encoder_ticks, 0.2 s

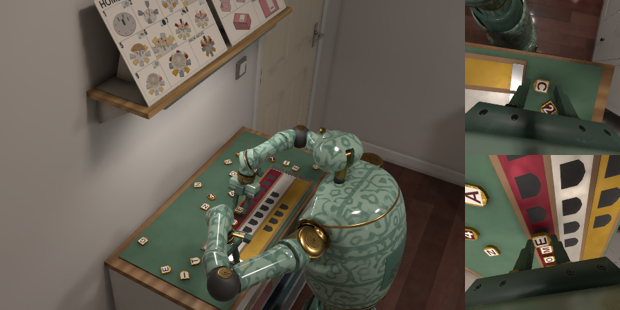R joints 103 11 -84 96 121 -96 18, 471 65 54, -3 27 -96, -99 -11 0, 34. L joints 136 76 -122 135 146 -114 96, 326 315 48, -28 0 -96, -2 100 1, 47. Torso joints 207. Base. Camera -316 1269 1407, 45 -65 -61, -81 -59 3
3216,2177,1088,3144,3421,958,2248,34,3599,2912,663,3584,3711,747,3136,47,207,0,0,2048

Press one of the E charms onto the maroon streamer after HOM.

3210,2175,1086,3144,3413,963,2249,0,3599,2911,663,3584,3711,747,3135,47,207,0,0,2048
